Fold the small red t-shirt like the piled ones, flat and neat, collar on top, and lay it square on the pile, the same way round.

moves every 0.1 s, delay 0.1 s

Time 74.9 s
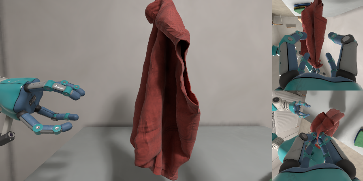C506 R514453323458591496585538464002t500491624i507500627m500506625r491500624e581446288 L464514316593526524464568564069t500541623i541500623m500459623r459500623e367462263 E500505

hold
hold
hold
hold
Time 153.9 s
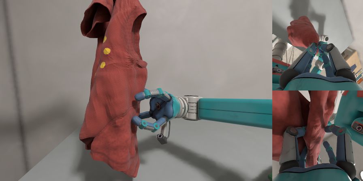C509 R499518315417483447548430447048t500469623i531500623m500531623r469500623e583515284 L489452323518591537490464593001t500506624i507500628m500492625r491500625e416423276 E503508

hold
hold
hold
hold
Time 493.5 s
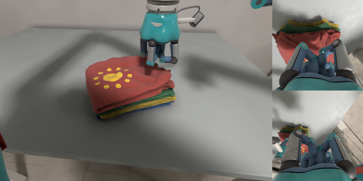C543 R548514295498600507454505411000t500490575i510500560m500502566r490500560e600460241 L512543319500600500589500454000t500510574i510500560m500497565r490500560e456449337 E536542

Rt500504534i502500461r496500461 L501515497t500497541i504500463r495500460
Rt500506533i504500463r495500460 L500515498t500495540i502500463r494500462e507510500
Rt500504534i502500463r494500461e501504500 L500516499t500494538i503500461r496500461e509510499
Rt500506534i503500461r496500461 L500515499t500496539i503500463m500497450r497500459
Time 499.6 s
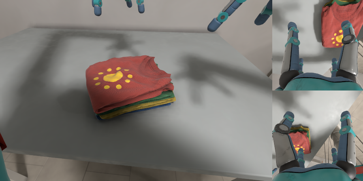C543 R548515295498600507454505411126t500427622i574500624m500571623r426500624e600461241 L487514348500600500589500454126t500573623i569500626m500427623r427500623e420436333 E536542

Rr501500501 Lm500501500
Ri498500501
Rt500501501
Ri499500500r501500500 Li501500500
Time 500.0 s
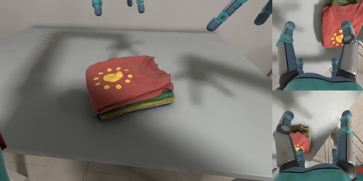C543 R548515295498600507454505411126t500427622i574500624m500573623r426500624e600461241 L487514348500600500589500454126t500573623i572500623m500427623r428500623e420436333 E536542

Ri499500500
hold
Ri500500499r500500499
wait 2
Rm500500501
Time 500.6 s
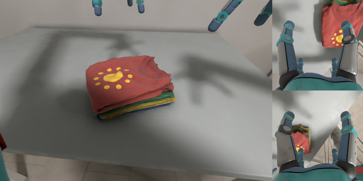C543 R548515295498600507454505411126t500428623i572500624m500573623r428500624e600461241 L487514348500600500589500454126t500573623i573500623m500427623r428500623e420436333 E536542

hold
hold
hold
hold
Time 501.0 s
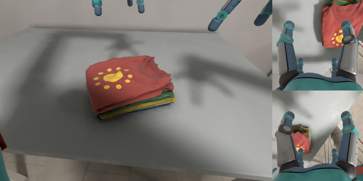C543 R548515295498600507454505411126t500428623i573500623m500573623r427500623e600461241 L487514348500600500589500454126t500573623i573500623m500427623r428500623e420436333 E536542

done
